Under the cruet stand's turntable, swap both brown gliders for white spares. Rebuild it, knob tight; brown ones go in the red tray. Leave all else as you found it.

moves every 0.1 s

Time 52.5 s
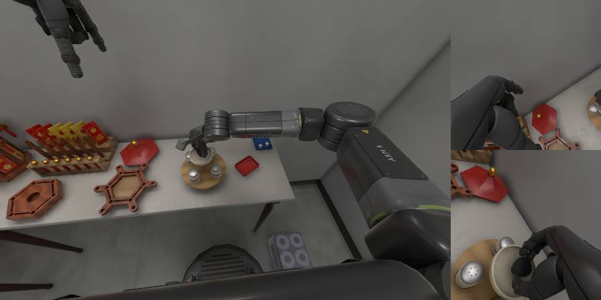C551 R477621350499600500448500585037t515521624i524573626m506573625r490540565l478539559e570565323 L435532337501600500511500401072t515512623i515395624m506457574r490460566l479461560e384532281 E494550

R500499500500552499500
R501499500500552499500e454508500
R501499499500552499500
R501499499500552499500e451507494
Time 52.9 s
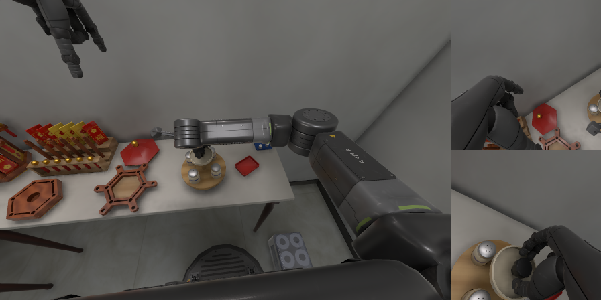C551 R477621351499600500522500597037t515521624i524573626m506573625r490540566l478539559e552569323 L435532337501600500511500401072t515512623i515395624m506457574r490460566l479461560e385532281 E494550

R502500498499552499500e452493495
R502499498499552500500t500503500i500496500m500497500e454485494
R501498499500552500500t500505500i500493500m500495500e456486491
R501499499500551499500t500505500e459484488
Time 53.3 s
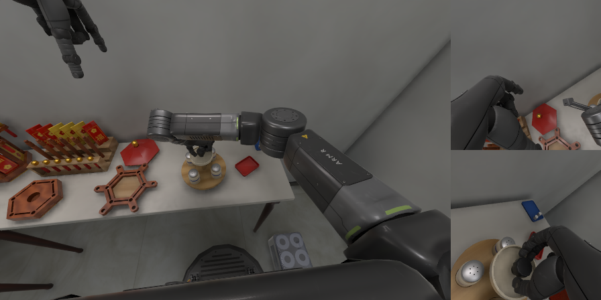C551 R478621351499600500584501554031t515523624i524569626m506570625r490540566l478539559e533566320 L435532337501600500511500401072t515512623i515395624m506457574r490460566l479461560e385532281 E494550

R501499499500541499500t500505500i500495500m500495500e465483490
R501498499500528500500t500501500i500498499m500496500e478487492
R501498499500505501500t501504499i499496499m500498499
R501498499500483501500t502510497i499494498m500496498r500500497l501501498
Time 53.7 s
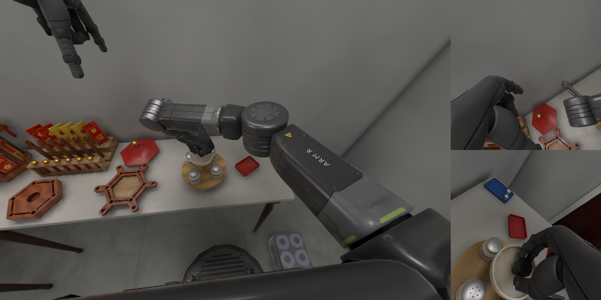C551 R478621351500600500598500517026t515526624i524567626m506568626r490540566l478539559e524560317 L435532337501600500511500401072t515512623i515395624m506457574r490460566l479461560e385532281 E494550

R502499499500464500500t502514496i498491498m500493497
R501499499500453500500t500513497r500500497l501501497e532496512
R501499499500450500500t500513497i499491498r500500497e538503511
R501498499500448500500r500500497l500500498
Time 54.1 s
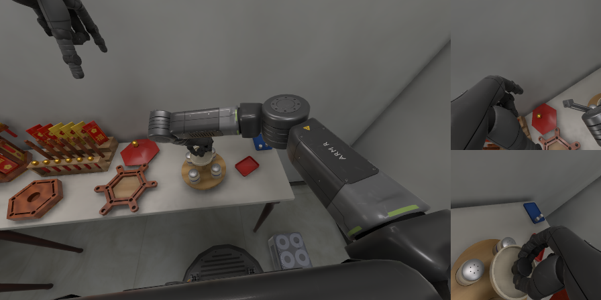C551 R478621351500600500570500572024t516527624i524566626m507566625r490540562l479540556e537560322 L435532337501600500511500401072t515512623i515395624m506457574r490460566l479461560e385532281 E494550

R501499499500447500500r500500497l500500498
R501499499500448500500r500500497l500500498
R501498499500448501500
R501499499500449501500r500501497l500501498
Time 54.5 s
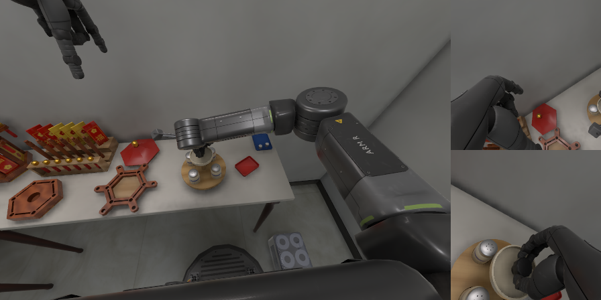C551 R477621351500600500498500600024t516527624i524565626m507566625r490540559l479540554e556556325 L435532337501600500511500401072t515512623i515395624m506457574r490460566l479461560e385532281 E494550

R501499499500449500500
R501499499500450500500e535492497
R501499499500454501500r499501499l500501498
R502499499500460501500
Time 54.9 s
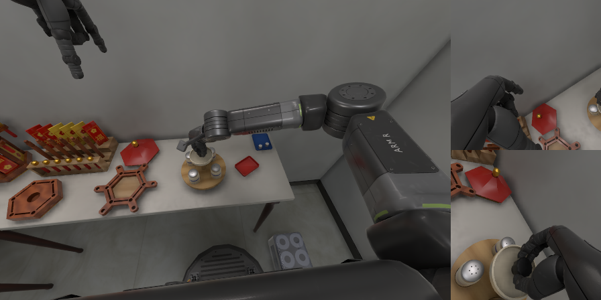C551 R477621350500600500431500573024t516527624i524565626m507566625r490541557l478541552e571553324 L435532337501600500511500401072t515512623i515395624m506457574r490460566l479461560e384532281 E494550

R502499499500464500500
R501499499500466500500t500513497r500502499
R501499500499468500500
R501499500500468500500
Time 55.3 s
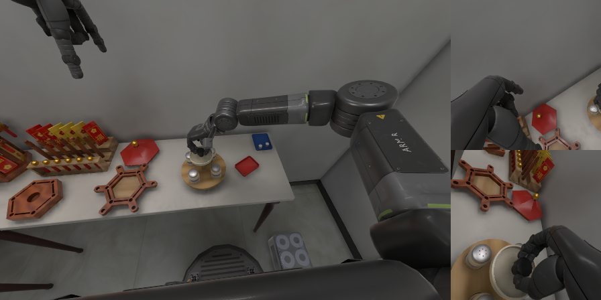C551 R477621350501600500404501529024t516527624i525565626m507566625r490543556l478542551e574553324 L435532337501600500511500401072t515512623i515395624m506457574r490460566l479461560e385532281 E494550

R501499500500466501500e495531499
R501498500500463501500t499509498i499494498m500496499e487543498
R501499500500460500500t499511497i498493498e475538498
R501499500501454500500t499512497i498492498m499495498
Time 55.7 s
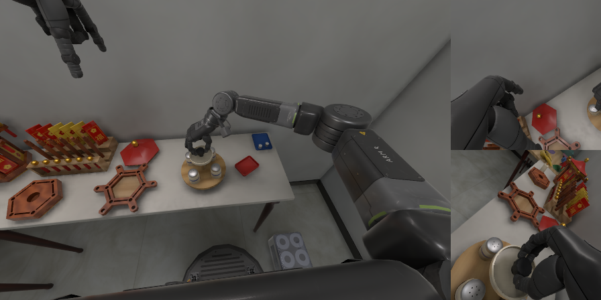C551 R477621351500600500403500476024t516527624i524566626m507567625r490543556l478542551e568567323 L435532337500600500511500401072t515512623i515395624m506457574r490460566l479461560e384532281 E494550

R501499499501453500500t499513497m499494498
R500499499500461500500
R500498499500472500500
R501498499501486500500t499514496
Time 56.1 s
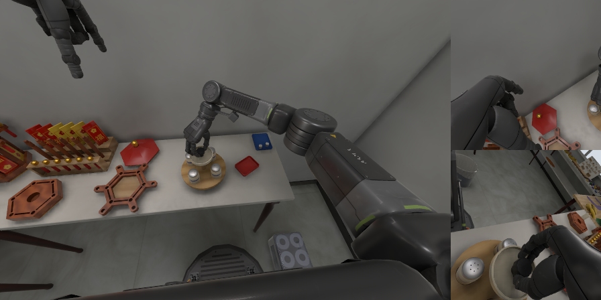C551 R478621350499600499431499427024t516526624i524565626m506566625r490543556l478542551e552568323 L435532337501600500511500401072t515512623i515395624m506457574r490460566l479461560e385532281 E494550

hold
hold
hold
hold
hold
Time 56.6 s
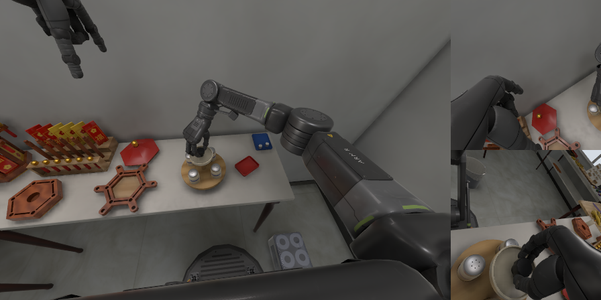C551 R478621350500600500434500425024t516527624i524565626m506566625r490543556l478542551e550568323 L435532337501600500511500401072t515512623i515395624m506457574r490460566l479461560e385532281 E494550

hold
R501499500500501500500t499509498i499495499m500497499
R501499500500504500500t500502500i500499500m500499500
R501499499500513500500t500499500i500501500m500501500
R501499499500523500500t500499500i500501500m500501500
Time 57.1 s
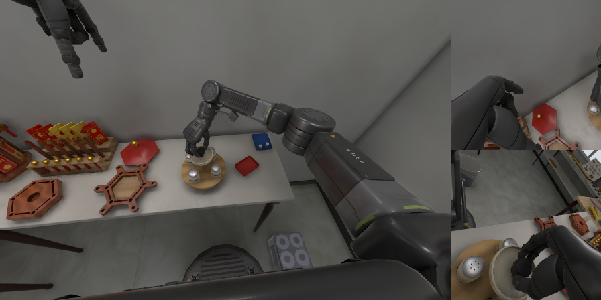C551 R478621351500600500428500431026t515525625i524566626m506567625r490543556l478542551e553569323 L435532337501600500511500401072t515512623i515395624m506457574r490460566l479461560e385532281 E494550

R501499500500536500500t500498500i500502500m500502500e538501499
R502499500500545500500t501498500i500503500m500503500
R502499499500545501500t500495500i500507500m500505500r500499502l500499501
R501499498500542501500t500497500i499506499r500496504l501497503e529488498
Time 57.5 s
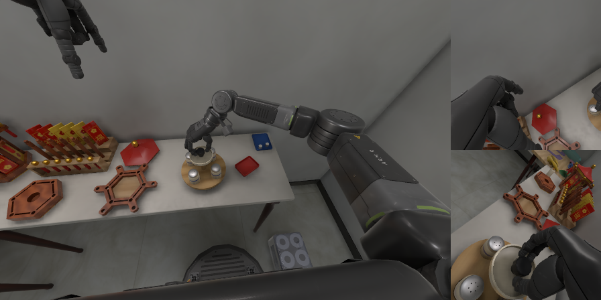C551 R478621351500600500401500484033t516522625i524570626m506570625r490543556l478542551e570568322 L435532337501600500511500401072t515512623i515395624m506457574r490460566l479461560e384532281 E494550

R500498498500539500500i500503499r500499505l501498505
R500498498500538500500r500499503e512492499
R501499499500538501500r500501504l500500502
R501500499500539501500r500500503l500500503
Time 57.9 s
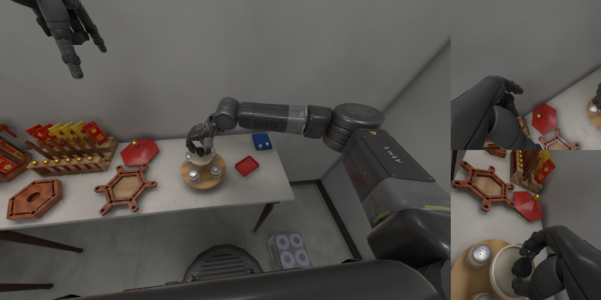C551 R478621350500600500408500540037t515521625i524573625m506572625r490541561l479539556e576564322 L435532337501600500511500401072t515512623i515395624m506457574r490460566l479461560e385532281 E494550

R501499500500541500500r500501503
R500499499500544500500r500500502l500500503
R500498500500548500500
R500499500500551500500r500499501e464509503
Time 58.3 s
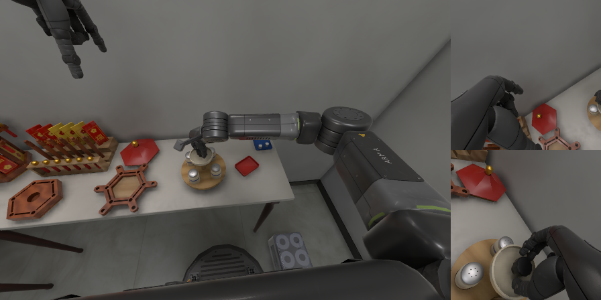C551 R477621350500600500451500587037t515521625i524573625m506572625r490541564l478539559e569568323 L435532337501600500511500401072t515512623i515395624m506457574r490460566l479461560e384532281 E494550

R500499500500552500500r500499501l501500501
R501499499500552500500e453508500
R501499499500552499500r500499501
R501499499499553499500r500500501e450500495
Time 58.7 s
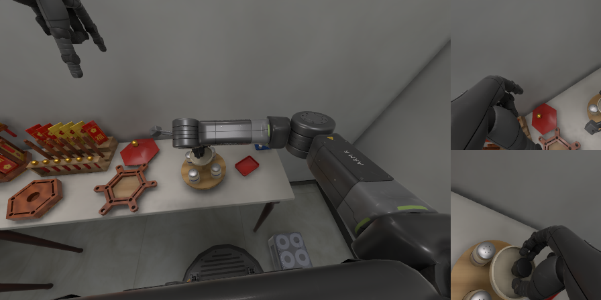C551 R477620351499600501526500596037t515521625i524573625m506572625r490540566l479539560e551571323 L435532337501600500511500401072t515512623i515395624m506457574r490460566l479461560e385532281 E494550

R501500498499552499500e452483496
R502499499500551499500t500504500i500497500m501496500e455481494
R502498499500552500500t500506500i500495500m501495500e457486491
R501498499500548500500m500495500e460482490
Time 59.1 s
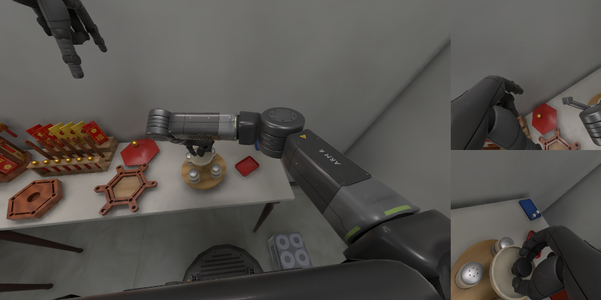C551 R478621351499600500586500551031t515524625i524571625m507569625r490540566l479539560e532565320 L435532337501600500511500401072t515512623i515395624m506457574r490460566l479461560e385532281 E494550

R501499499500539500500t500505500i500495500m500495500e467484491
R501498499500523500500t500500499i500495500e481489493
R502499499500500500500t500503499i499499500m500497499
R501499499500479500500t501509498i499498499m499495498r500500498l500500498
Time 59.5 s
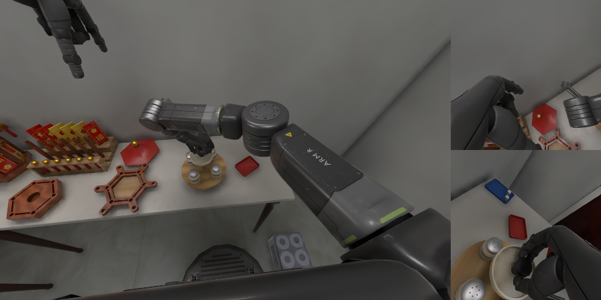C551 R478621351500600500598500519026t515525624i524567626m507567626r490540566l479539560e525560317 L435532337501600500511500401072t515512623i515395624m506457574r490460566l479461560e385532281 E494550

R501499499500462500500t501515497i499496499m499493497r500500497l500500497
R501499499500452500500i499495498l501500497e535498512
R502499499500448500500t500514496i499493498m500492497r500500497l501500497e541503512
R502499500500448501500r500500497
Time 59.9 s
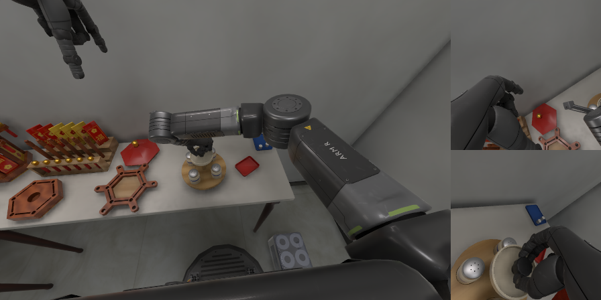C551 R478621351500600500566500575024t516528624i523567625m506566625r490540563l479539557e538559323 L435532337501600500511500401072t515512623i515395624m506457574r490460566l479461560e385532282 E494550

R502499500500448500500r500500497l500500498
R501498499500448500500i500494499r500500497l500500498
R501499499500449500500
R501499500500448501500t499514497r500501497l500501498
